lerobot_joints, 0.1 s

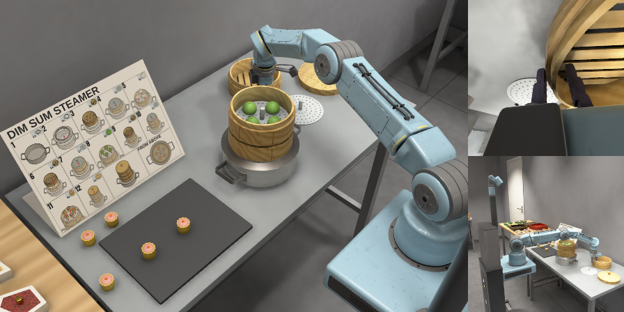R joints 20 76 10 41 -31 75 -93, 740 -207 43, 0 0 -100, 86 -51 0, 28. Torso joints 535. Base. Camera -119 817 1085, 49 -51 -70, -72 -70 1
{"j1.pos": 19.8, "j2.pos": 76.4, "j3.pos": 9.6, "j4.pos": 40.7, "j5.pos": -31.4, "j6.pos": 74.6, "j7.pos": -93.1, "grip.pos": 39, "t1.pos": 535.2, "forward.pos": 0.0, "left.pos": 0.0, "turn_left.pos": 0.0}

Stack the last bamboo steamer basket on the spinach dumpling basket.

{"j1.pos": 19.8, "j2.pos": 77.2, "j3.pos": 9.6, "j4.pos": 40.3, "j5.pos": -31.3, "j6.pos": 73.9, "j7.pos": -92.9, "grip.pos": 39, "t1.pos": 535.3, "forward.pos": 0.0, "left.pos": 0.2, "turn_left.pos": 0.0}
